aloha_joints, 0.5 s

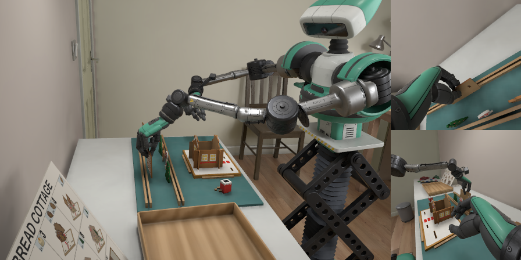R joints 54 71 -60 90 147 -58 -45, 468 -227 967, -26 65 -72, 71 63 31, 19, tips 15 30 125, 24 64 125, 6 64 125, -10 40 66, -21 39 60. L joints 73 -1 -54 43 25 -66 41, 702 14 913, 0 0 -100, -100 -5 0, 0, tips 15 -40 125, 24 -55 126, 6 -55 125, -10 -40 60, -21 -39 54. Torso joints 273. Base. Camera 788 1154 1387, -20 -93 -32, -98 20 5
[1.271, -0.017, -0.945, 0.752, 0.431, -1.155, 0.718, 0.00, 0.015, -0.040, 0.125, 0.024, -0.055, 0.126, 0.006, -0.055, 0.125, -0.010, -0.040, 0.060, -0.021, -0.039, 0.054, 0.936, 1.242, -1.040, 1.572, 2.558, -1.017, -0.780, 0.20, 0.015, 0.030, 0.125, 0.024, 0.064, 0.125, 0.006, 0.064, 0.125, -0.010, 0.040, 0.066, -0.021, 0.039, 0.060, 0.273, 0.000, 0.000, 0.000]

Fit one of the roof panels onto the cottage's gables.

[1.288, -0.007, -0.932, 0.785, 0.439, -1.198, 0.711, 0.00, 0.016, -0.051, 0.121, 0.023, -0.049, 0.124, 0.006, -0.049, 0.123, -0.010, -0.041, 0.057, -0.021, -0.040, 0.052, 0.936, 1.242, -1.040, 1.573, 2.558, -1.017, -0.780, 0.20, 0.015, 0.030, 0.125, 0.024, 0.064, 0.125, 0.006, 0.064, 0.125, -0.010, 0.040, 0.065, -0.021, 0.039, 0.059, 0.273, 0.000, 0.000, 0.000]
